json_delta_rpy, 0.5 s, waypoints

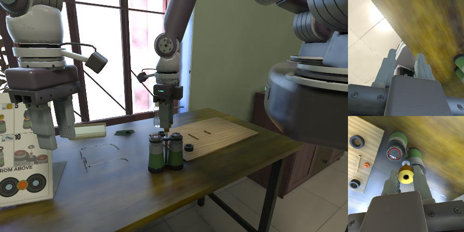R 417 -16 162, -1 0 -100, -19 98 0, 26. L 466 291 225, -1 -1 -100, 26 -97 0, 36. Base. Camera 133 481 382, 44 -84 -33, -88 -47 3

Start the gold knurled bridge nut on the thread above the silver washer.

{"right": {"position": {"x": -0.2, "y": 0.0, "z": -15.5}, "rotation": {"roll": 0.2, "pitch": -0.6, "yaw": -3.8}, "grip": 0.17}, "left": {"position": {"x": -0.2, "y": 0.1, "z": 0.0}}}
